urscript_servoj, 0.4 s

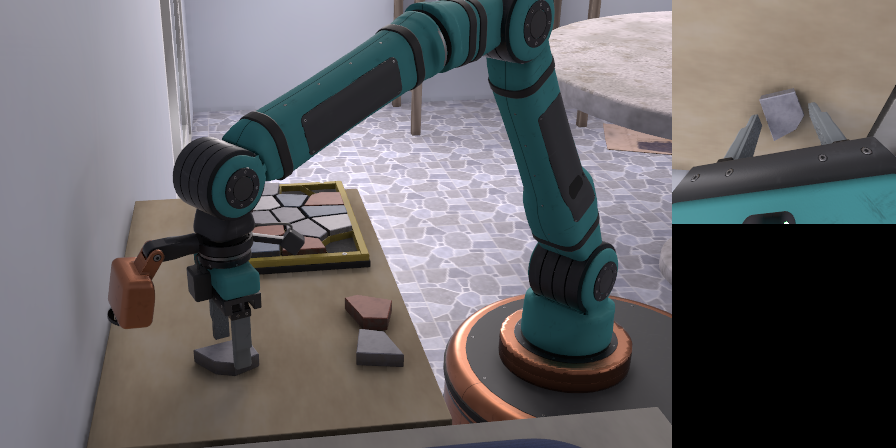R joints -43 24 82 0 74 17, 665 557 832, -1 0 -100, -43 90 0, 67. Camera 548 1505 1423, -2 -91 -41, -100 2 -1
servoj([-0.7448, 0.4125, 1.4346, 0.0010, 1.2961, 0.3044])
rq_move(100)

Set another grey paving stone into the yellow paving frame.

servoj([-0.7474, 0.4121, 1.4412, -0.0053, 1.2840, 0.3088])
rq_move(142)
